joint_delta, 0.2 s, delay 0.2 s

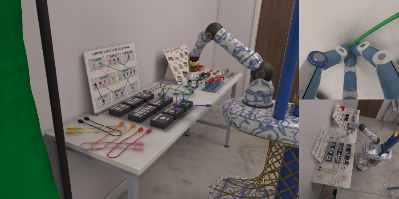R joints 1 50 -35 92 36 50 -81, 524 -215 823, 0 0 -100, 86 51 0, 0, tips 0 -4 148, 7 4 148, -4 5 148. Torso joints 509. Base. Camera -103 1365 1375, 49 -80 -34, -85 -53 0

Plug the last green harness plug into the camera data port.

R498504497502506497495539t500528481i467481471m530480471 B500500500
